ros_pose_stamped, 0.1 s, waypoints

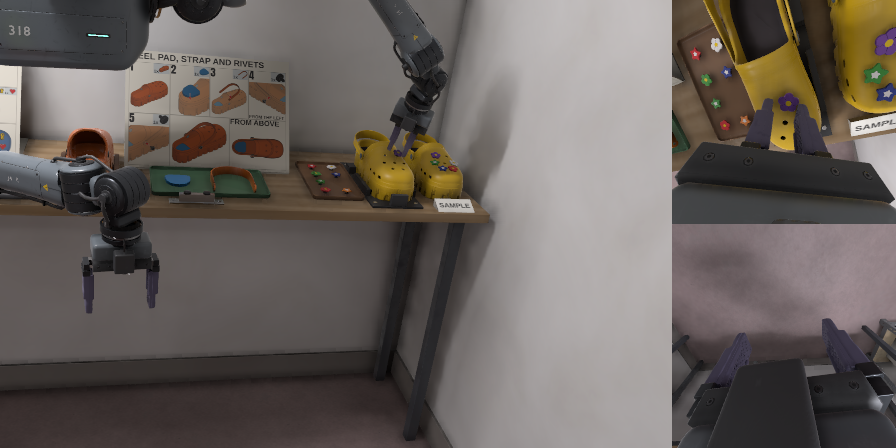R 386 70 -16, 0 0 -100, 0 -100 0, 94. L -19 801 128, -32 -5 -95, 57 79 -23, 29. Base. Camera 1502 -79 657, -82 40 -40, 38 92 14
right_pose: {position: {x: 0.3858, y: 0.0699, z: -0.0158}, orientation: {x: 1.000, y: 0.000, z: 0.000, w: 0.000}}
right_gripper: {position: 0.0940}
left_pose: {position: {x: -0.0188, y: 0.8009, z: 0.1280}, orientation: {x: -0.315, y: -0.935, z: 0.076, w: 0.143}}
left_gripper: {position: 0.0290}
base: {forward: 0.0000, left: 0.0000, turn_left: 0.000}

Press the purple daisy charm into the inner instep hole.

right_pose: {position: {x: 0.3858, y: 0.0699, z: -0.0151}, orientation: {x: 1.000, y: 0.000, z: 0.000, w: 0.000}}
left_pose: {position: {x: -0.0188, y: 0.8009, z: 0.1277}, orientation: {x: -0.315, y: -0.936, z: 0.075, w: 0.142}}
left_gripper: {position: 0.0000}
base: {forward: 0.0003, left: 0.0000, turn_left: 0.000}
